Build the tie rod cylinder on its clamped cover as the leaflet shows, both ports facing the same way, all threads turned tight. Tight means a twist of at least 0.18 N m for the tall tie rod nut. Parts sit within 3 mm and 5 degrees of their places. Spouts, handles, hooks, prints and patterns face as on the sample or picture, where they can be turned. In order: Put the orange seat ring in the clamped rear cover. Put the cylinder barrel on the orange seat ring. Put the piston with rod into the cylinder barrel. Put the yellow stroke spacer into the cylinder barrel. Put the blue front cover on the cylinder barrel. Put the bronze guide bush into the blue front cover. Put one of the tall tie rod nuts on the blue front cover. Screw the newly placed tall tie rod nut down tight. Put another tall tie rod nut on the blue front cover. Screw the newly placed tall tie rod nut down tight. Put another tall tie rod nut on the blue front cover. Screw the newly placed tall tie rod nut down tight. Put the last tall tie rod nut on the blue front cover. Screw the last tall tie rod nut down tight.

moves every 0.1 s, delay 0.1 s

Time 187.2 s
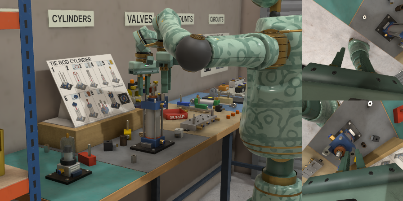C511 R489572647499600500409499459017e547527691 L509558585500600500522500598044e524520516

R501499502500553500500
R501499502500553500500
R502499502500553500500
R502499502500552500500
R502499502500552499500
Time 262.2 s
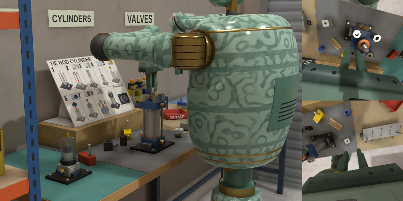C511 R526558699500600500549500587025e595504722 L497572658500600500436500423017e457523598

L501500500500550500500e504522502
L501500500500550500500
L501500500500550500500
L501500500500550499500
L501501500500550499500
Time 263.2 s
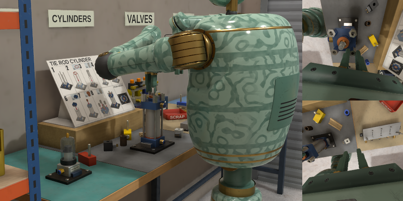C511 R526558699500600500549500587025e595504722 L497572658500600499431500573017e461538600

hold
L501500500500500499510
L501500500500500499508
hold
L501500499500500500500
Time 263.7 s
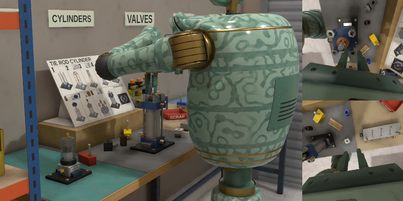C511 R526558699500600500549500587025e595504722 L497572659501600499433501574025e461539600

L500499499500488500500
L500499499500467500500
L499498500500451500500
L500498500500445500500
L500498500500444500500
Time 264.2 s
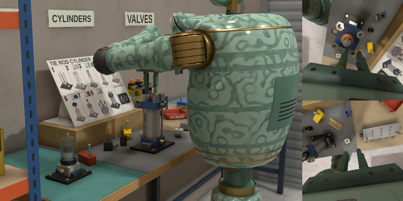C511 R526558699500600500549500587025e595504722 L497572658501600499405501532025e459534599

L500498499500445500500
L500498499500445500500
L500499500500445500500e498481498
L500499500500445500500
L500499500500445500500
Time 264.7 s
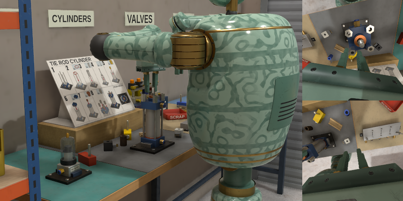C511 R526558699500600500549500587025e595504722 L497572658501600499422500437025e457522598

L500499500500445500500
L501499499500445500500
L501499499500444500500
L501499500500444500500
L501499500500445500500
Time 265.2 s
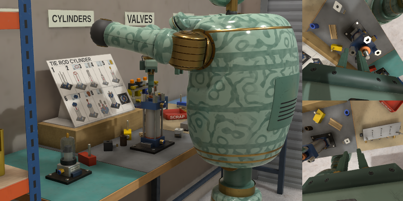C511 R526558699500600500549500587025e595504722 L497572658500600500513500401025e458510597

L500499500500445500500
L500499499500445499500
L501499500500445499500
L501499500500445499500
L501499500500445500500
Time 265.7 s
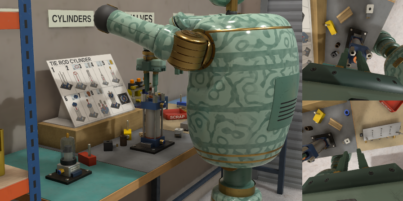C511 R526558699500600500549500587025e595504722 L497572658500600500590499457025e461499598

L500499499500445500500
L500500499500445500500
L500500500500445499500
L501500500500444499500
L501500500500445500500
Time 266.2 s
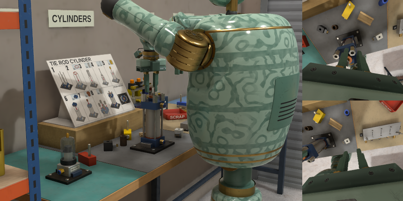C511 R526558699500600500549500587025e595504722 L497572658501600500585500553025e467488599

L501500500500445500500e510488502
L500500500500457500500e502498500
L499500499500478500500
hold
hold
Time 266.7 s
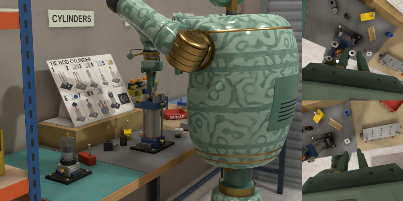C511 R526558699500600500549500587025e595504722 L497572658500600499530501595025e471483600

L501499500500500500482
hold
hold
hold
L501500501501513500500
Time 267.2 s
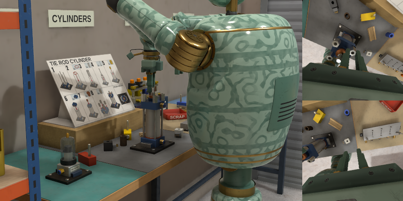C511 R526558699500600500549500587025e595504722 L497572658500600499530501595017e471483600

L501500501500534500500
L501500500500549500500
L501500500500555499500
L501500500500556499500
L501500500501556500500
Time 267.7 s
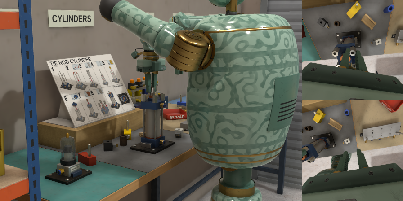C511 R526558699500600500549500587025e595504722 L497572658500600499585501553017e466490599

L501500500501556500500
L500500500500557500500
L500500500500556500500
L500500500500556500500
L500500500500555500500
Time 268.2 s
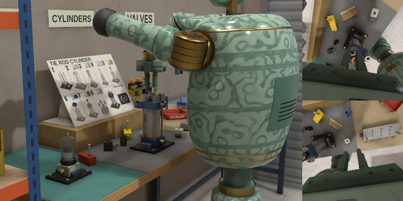C511 R526558699500600500549500587025e595504722 L497572658500600500590500456017e460502598

L500500500500555500500
L500500500500555500500
L500501500500555500500
L500501500500556500500
L500501500500556500500
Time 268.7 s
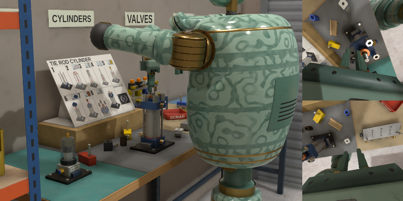C511 R526558699500600500549500587025e595504722 L497572658500600499511499401017e457513598

L500501500500555500500
L500501499500555500500
L500501499500555500500
L500501499500555500500
L500501499500555500500e503524502
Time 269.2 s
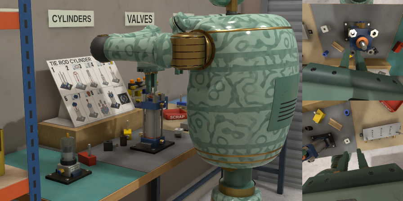C511 R526558699500600500549500587025e595504722 L497572658500600499422500438017e457523598

L500501499500556500500
L500501499500556500500
L500501499500555500500
L500501499500555500500
L500501499500556500500
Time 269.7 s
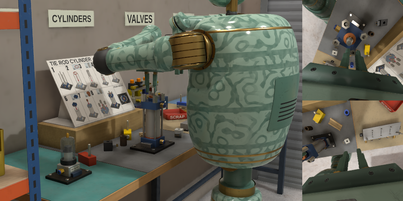C511 R526558699500600500549500587025e595504722 L497572658500600500405500532017e459534599

L500501499500544500500
L500501499500522500500
hold
hold
L500501499500500500510
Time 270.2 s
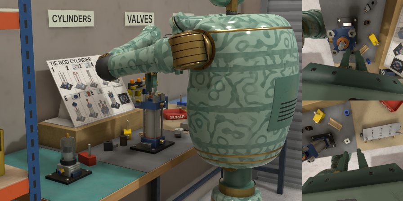C511 R527558699500600500549500587025e595504722 L497572659500600500433500574017e461540600

L500501499500500500508
hold
hold
L501500499500496500500
L501499500500477500500
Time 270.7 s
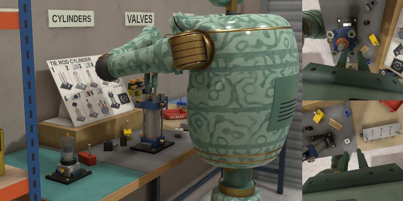C511 R526558699500600500549500587025e595504722 L497572658500600500432500574025e461540600

L500498500500457500500
L500498500500447500500
L501498500500445500500
L500498500500445500500
L500498500501444500500
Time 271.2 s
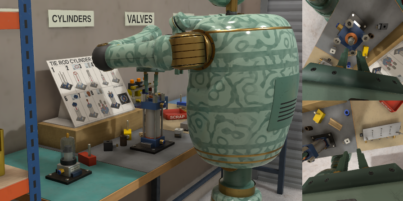C511 R526558699500600500549500587025e595504722 L497572658500600499400500502025e458531599

L500499499501444500500
L501499499500445500500e498482497
L501499500500445499500
L501499500500445499500
L500500500500444500500
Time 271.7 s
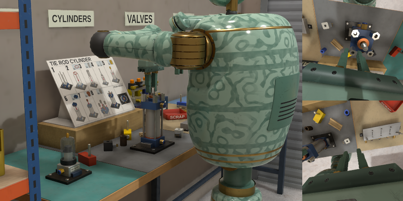C511 R526558699500600500549500587025e595504722 L497572658501600500445500416025e457520598

L500499499500444500500
L500499500500445500500
L500499500500445500500
L501499500500445500500
L501499499500445499500
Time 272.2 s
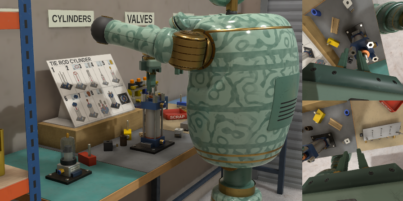C511 R526558699500600500549500587025e595504722 L497572659500600500542500409025e458508598

L501499499500445499500
L500499499500445500500
L500499500500445500500
L501499500500445499500
L501500500500445499500
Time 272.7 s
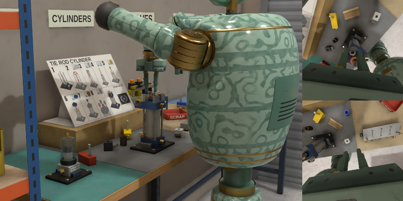C511 R526558699500600500549500587025e595504722 L497572658500600500599500486025e462497598

L500501500500445500500
L500501500500445500500
L501500500500445499500
L501499499500445499500
L500499499500448500500e510488502
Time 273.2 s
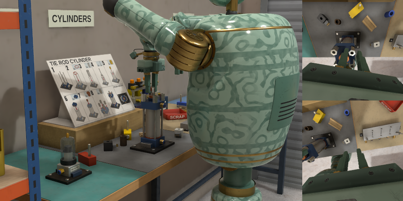C511 R526558699500600500549500587025e595504722 L497572658501600500565500576025e468486599

L500500500500467500500
L500500500500488500500
L500500499500498500500
L500499499500500500482
hold
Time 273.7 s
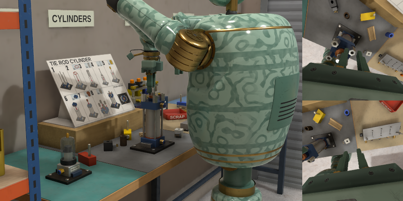C511 R526558699500600500549500587025e595504722 L497572658500600500529500596025e471483600

hold
hold
L501499501500504500500
L501499501501523500500
L501499501501543500500
